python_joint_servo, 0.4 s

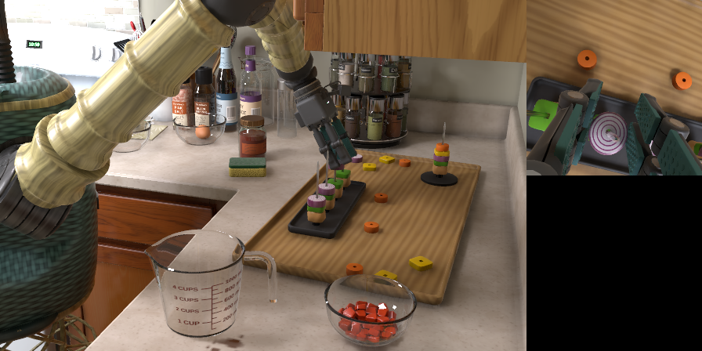R joints 142 28 46 114 99 74 113, 717 -153 1038, 37 -34 -86, -68 -73 0, 34. Torso joints 521. Base. Camera 76 -1314 1490, 34 87 -36, 93 -37 0
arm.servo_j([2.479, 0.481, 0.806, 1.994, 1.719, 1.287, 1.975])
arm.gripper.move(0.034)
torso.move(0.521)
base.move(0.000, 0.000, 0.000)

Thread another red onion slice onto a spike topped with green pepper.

arm.servo_j([2.443, 0.477, 0.794, 2.014, 1.676, 1.262, 2.021])
arm.gripper.move(0.031)
